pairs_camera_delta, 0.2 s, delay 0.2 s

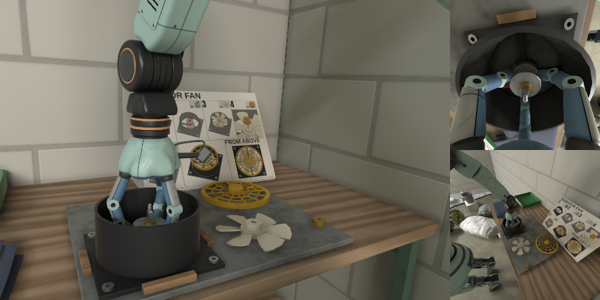R -123 123 526, -5 98 21, -15 20 -97, 47, tips 0 -30 146, 27 16 146, -28 16 146. Camera 299, 5 -98 -21

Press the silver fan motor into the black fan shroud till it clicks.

position x=-1 y=+10 z=+2 grip=-15 thumb thumb_x=+0 thumb_y=+31 thumb_z=-15 index index_x=-37 index_y=-20 index_z=-23 middle middle_x=+37 middle_y=-24 middle_z=-24
